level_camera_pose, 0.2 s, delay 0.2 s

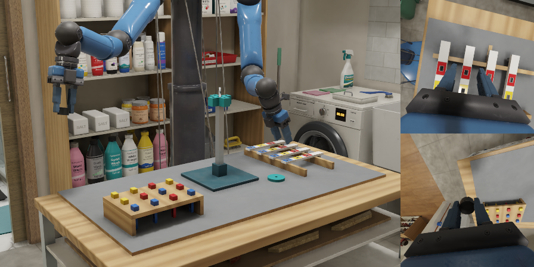R -406 330 1536, -7 97 -25, 83 20 52, 33. L 312 533 1941, 35 91 24, 58 0 -82, 49. Base. Camera 612, 0 26 97, 100 0 0
R399583634493597475583520552033 L578633735535591524558500418049 B500500500

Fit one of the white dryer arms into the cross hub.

R399582634493597475583520552021 L578635735
